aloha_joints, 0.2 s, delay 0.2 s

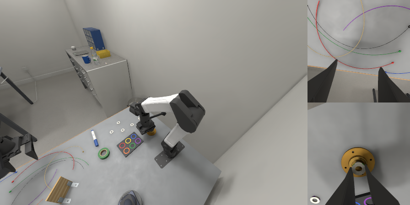R joints 14 -15 137 58 91 -74, 244 -301 37, 0 -1 -100, -100 3 0, 23. L joints 0 20 78 77 88 1, 398 297 129, 8 -3 -100, -2 100 -3, 75. Camera -94 -52 652, 58 -46 -67, -62 -79 0
[-0.007, 0.355, 1.363, 1.347, 1.543, 0.011, 1.00, 0.239, -0.257, 2.390, 1.014, 1.582, -1.299, 0.31]

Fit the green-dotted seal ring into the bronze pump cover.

[-0.007, 0.355, 1.363, 1.347, 1.543, 0.011, 1.00, 0.237, -0.256, 2.406, 0.995, 1.582, -1.301, 0.27]
